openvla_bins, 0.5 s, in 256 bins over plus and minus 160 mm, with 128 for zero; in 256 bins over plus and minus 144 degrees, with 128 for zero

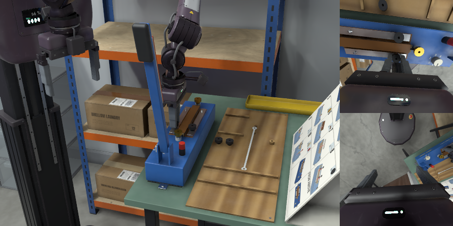R -221 -71 914, 3 89 46, 72 -34 60, 110. L 15 25 1224, 3 89 46, -29 45 -84, 24. Base. Camera 676, -3 -89 -46

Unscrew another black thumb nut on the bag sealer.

128 128 128 128 128 128 255 128 128 128 126 77 102 30 128 128 128
